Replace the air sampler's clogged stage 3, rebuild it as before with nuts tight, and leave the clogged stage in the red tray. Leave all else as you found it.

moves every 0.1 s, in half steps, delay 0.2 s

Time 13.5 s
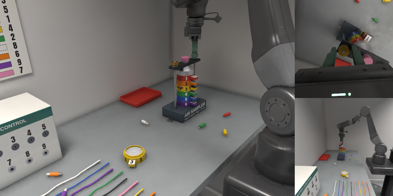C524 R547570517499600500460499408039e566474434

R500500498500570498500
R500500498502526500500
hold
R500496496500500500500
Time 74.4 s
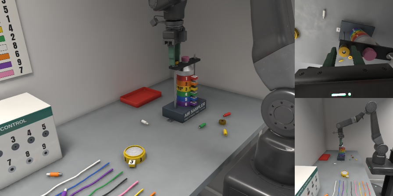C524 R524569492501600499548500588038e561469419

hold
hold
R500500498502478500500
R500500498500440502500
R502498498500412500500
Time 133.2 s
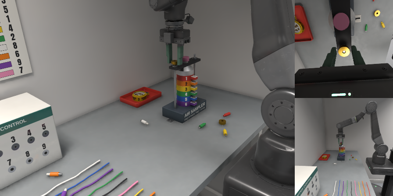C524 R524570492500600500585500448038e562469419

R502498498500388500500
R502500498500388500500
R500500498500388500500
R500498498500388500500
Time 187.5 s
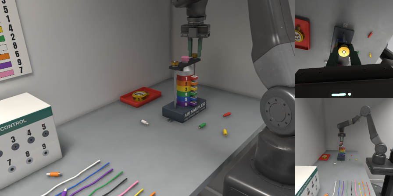C524 R547570517500600500580500440026e566474434

R500498498500612500500
R500498498500612500500
R500498498500612500500
R500498498500612500500
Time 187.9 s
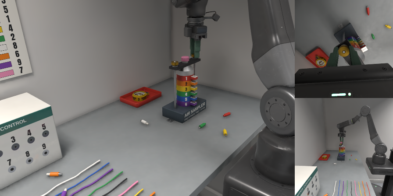C524 R547570517500600500509500400026e566474434

R500498498500612500500
R500498498500612500500
R500498498500588500500
R500498498500544500500
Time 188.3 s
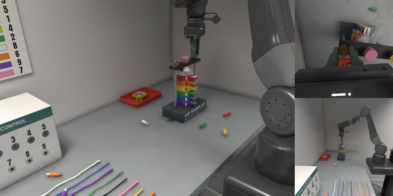C524 R547570517500600500432500426026e566474434

hold
hold
R500498498500498500512
hold
R500498498500500500500
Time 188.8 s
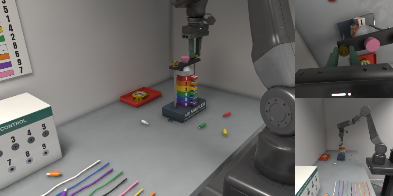C524 R547570517500600500419500441026e566474434

hold
hold
hold
R500498496500492500500
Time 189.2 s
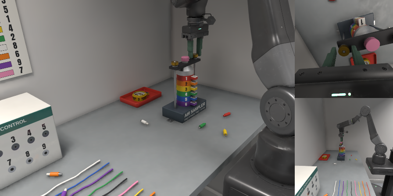C524 R547570517500600500420500441038e566474434

R500498496500454500500
R500498498500412500500
R500500498500392500500
R500500498500388500500
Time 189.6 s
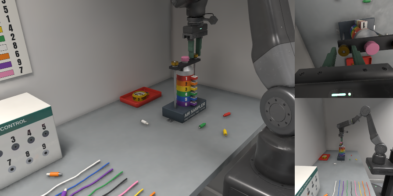C524 R547570517500600500444500417038e566474434

R500498496500388500500
R500498496500388500500
R500498498500388500500
R500498498500388500500
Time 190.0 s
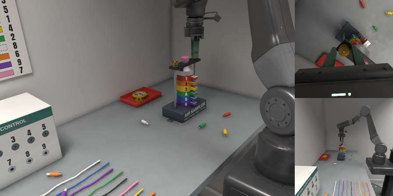C524 R547570517500600500523500403038e566474434

R500498498500388500500
R500498496500388500500
R500498498500388500500
R500498498500388500500
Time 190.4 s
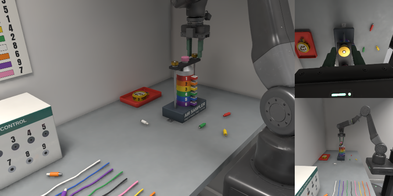C524 R547570517500600500588500452038e566474434

R502498498500390500500
R502498496500390500500
R500498496500388500500
R500498498500388500500
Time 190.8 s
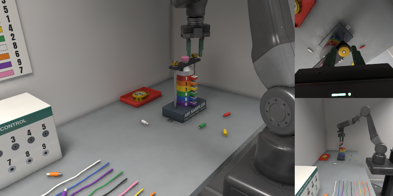C524 R547570517500600500595500532038e566474434

R500498498500388500500
R500498498500388500500
R500498496500388500500
R500498496500388500500
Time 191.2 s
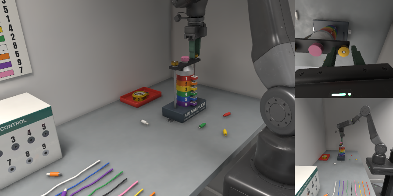C524 R547570517500600500539500592038e566474434

R500498496500388500500
R500498498500388500500
R500500498500388500500
R500500498502388500500
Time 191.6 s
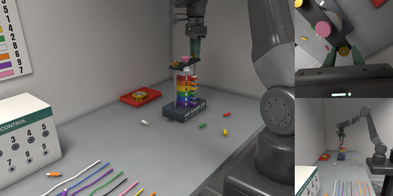C524 R547570517500600500458500591038e566474434

R500498498502388500500
R500496496500388500500
R500498496500388500500
R500500498500396500500
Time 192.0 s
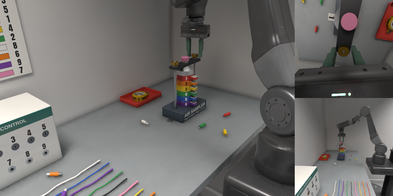C524 R547570517500600500405500530038e566474434

R502498498500436500500
R502498498500476500500
hold
hold
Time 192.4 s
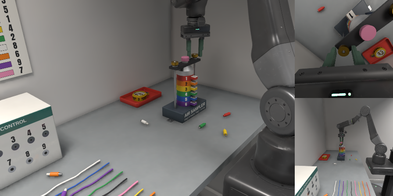C524 R547570517500600500402500480038e566474434

R500498496500502500462
hold
hold
R500498498
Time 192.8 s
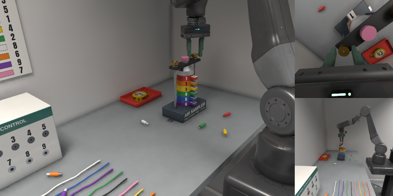C524 R547570517500600500402500481027e566474434

R500498498500508500500
R500498498500546500500
R500498498500588500500
R500498498500608500500
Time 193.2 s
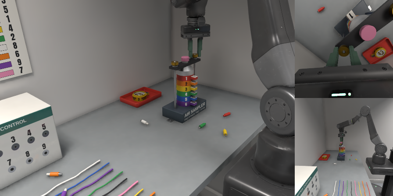C524 R547570517500600500400500495026e566474434

R500498498502610500500
R500498498502612500500
R500498498500612500500
R500498498500612500500
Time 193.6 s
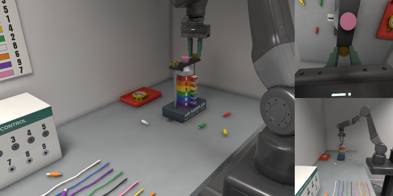C524 R547570517500600500428500569026e566474434

R500498498500612500500
R500498498500612500500
R500498498500612500500
R500498498500612500500
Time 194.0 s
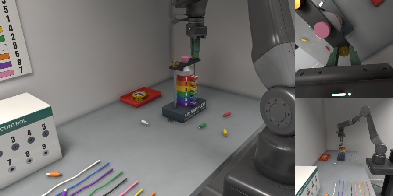C524 R547570517500600500503500600026e566474434

R500498498500612500500
R500498498500612500500
R500498498500612500500
R500498498500612500500
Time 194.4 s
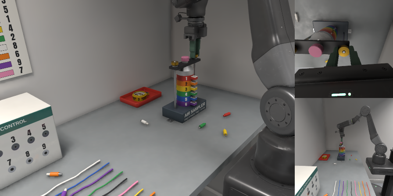C524 R547570517500600500576500565026e566474434

R500498498500612500500
R500498498500612500500
R500498498500612500500
R500498498500612500500
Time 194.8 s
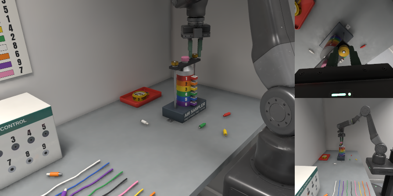C524 R547570517500600500599500488026e566474434

R500498498500612500500
R500498498500612500500
R500498498500612500500
R500498498500612500500
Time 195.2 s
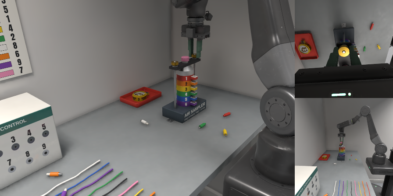C524 R547570517500600500557500418026e566474434

R500498498500612500500
R500498498500612500500
R500498498500612500500
R500498498500612500500
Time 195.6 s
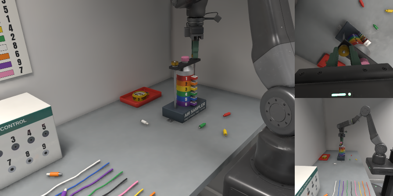C524 R547570517500600500478500402026e566474434

R500498498500604500500
R500498498500566500500
hold
R500498498500504500500
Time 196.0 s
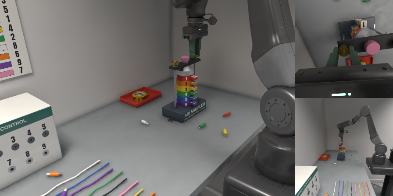C524 R547570517500600500421500439026e566474434

hold
hold
R500498498500500500512
hold
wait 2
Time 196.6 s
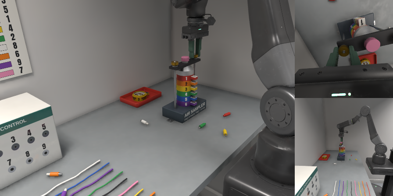C524 R547570517500600500419500441026e566474434

R500498496500492500500
R500498496500454500500
R500498496500414500500
R500500498500396500500
